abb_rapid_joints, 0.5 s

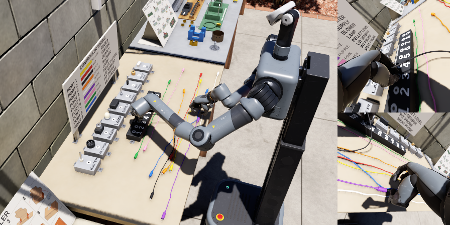R joints 4 29 -63 123 -22 -95 84, 382 -63 35, 2 0 -100, 95 -33 1, 9, tips 17 28 108, 26 65 109, 6 43 75, -13 40 67. L joints 40 36 -40 79 71 -52 -29, 662 116 61, 7 -8 -99, -54 84 -11, 1, tips 17 -37 123, 24 -57 125, 6 -53 123, -14 -43 56. Torso joints 743. Base. Camera 111 1420 1361, 21 -72 -66, -95 -31 3
T_ROB_R: MoveAbsJ [4.1,29.0,-63.5,122.9,-21.6,-95.0,84.2], vmax, fine, tool0;
T_ROB_R: g_MoveTo 9.5;
T_ROB_R: Set_thumb [16.9,28.1,107.5];
T_ROB_R: Set_index [25.6,64.8,109.0];
T_ROB_R: Set_middle [5.6,43.5,75.2];
T_ROB_R: Set_ring [-13.1,40.0,66.6];
T_ROB_L: MoveAbsJ [40.1,36.4,-40.0,79.0,71.4,-51.9,-29.3], vmax, fine, tool0;
T_ROB_L: g_MoveTo 1.3;
T_ROB_L: Set_thumb [17.0,-37.4,122.6];
T_ROB_L: Set_index [24.4,-57.5,125.0];
T_ROB_L: Set_middle [5.6,-52.9,123.3];
T_ROB_L: Set_ring [-13.6,-43.0,56.3];
Set_torso [742.5];
Set_base [0.0,0.0,0.0];

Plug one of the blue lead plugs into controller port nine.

T_ROB_R: MoveAbsJ [4.4,28.8,-63.1,122.2,-21.1,-94.6,84.0], vmax, fine, tool0;
T_ROB_R: g_MoveTo 9.3;
T_ROB_R: Set_thumb [17.0,28.6,107.5];
T_ROB_R: Set_index [25.7,65.4,108.5];
T_ROB_R: Set_middle [5.6,43.2,75.0];
T_ROB_R: Set_ring [-13.3,40.3,66.0];
T_ROB_L: MoveAbsJ [40.1,35.6,-40.6,77.3,71.7,-51.6,-30.2], vmax, fine, tool0;
T_ROB_L: g_MoveTo 0.0;
T_ROB_L: Set_thumb [20.2,-55.1,116.0];
T_ROB_L: Set_index [23.4,-45.8,120.9];
T_ROB_L: Set_middle [5.6,-45.0,119.5];
T_ROB_L: Set_ring [-13.4,-42.5,56.7];
